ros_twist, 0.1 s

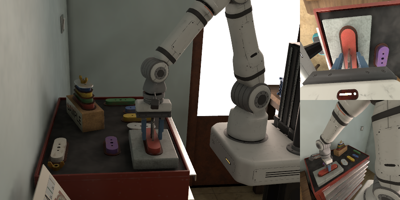R 450 117 1023, 0 0 -100, 100 -7 1, 42. Base. Camera 691 1250 1568, -19 -92 -34, -98 19 3

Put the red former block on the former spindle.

twist: {linear: {x: 0.000, y: 0.000, z: 0.000}, angular: {x: 0.00, y: 0.00, z: 0.00}}
gripper: {position: 0.052}
cmd_vel: {linear: {x: 0.000, y: 0.000}, angular: {z: 0.00}}
